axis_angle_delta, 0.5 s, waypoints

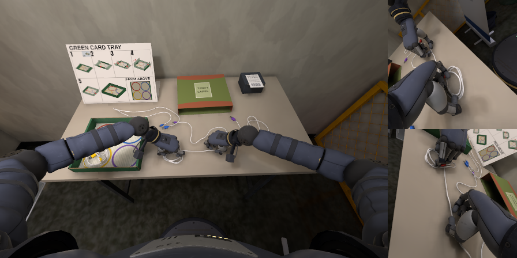R 475 -94 796, 1 1 -100, 53 85 1, 3, tips 18 34 106, 18 61 108, 6 44 75, -10 40 66, -21 39 59. L 447 104 797, 0 4 -100, 6 100 4, 28, tips 15 -17 107, 16 -77 107, 7 -43 74, -10 -40 66, -21 -39 59. Base. Head 0 54. Camera 121 0 1462, 58 0 -81, 0 -100 0

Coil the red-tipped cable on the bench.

right position: 0.0 0.0 -0.3; rotation: -0.67 0.74 0.04 0.4; gripper: 0.4; thumb: 0.0 0.0 0.0; index: -0.1 0.1 0.1; middle: 0.0 0.0 -0.1; ring: 0.0 0.0 0.0; little: 0.0 0.0 0.0
left position: -0.2 0.4 -0.5; rotation: 0.01 0.01 1.00 31.9; gripper: 3.1; thumb: 0.2 0.2 0.0; index: -0.1 -0.3 0.3; middle: 0.0 0.0 0.0; ring: 0.0 0.0 0.0; little: 0.0 0.0 0.0
base: 0.0 0.0 0.0
